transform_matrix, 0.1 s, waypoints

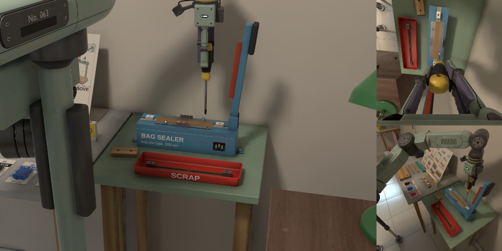R 783 -151 259, 0 -2 -100, 98 21 0, 30. Base. Camera -449 -498 642, 87 27 -41, 31 -95 3
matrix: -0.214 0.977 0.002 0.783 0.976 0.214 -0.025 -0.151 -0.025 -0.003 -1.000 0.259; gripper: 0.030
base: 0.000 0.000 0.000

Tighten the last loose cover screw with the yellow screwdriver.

matrix: -0.207 0.978 0.002 0.783 0.978 0.207 -0.027 -0.146 -0.027 -0.004 -1.000 0.250; gripper: 0.001
base: 0.000 0.000 -0.001
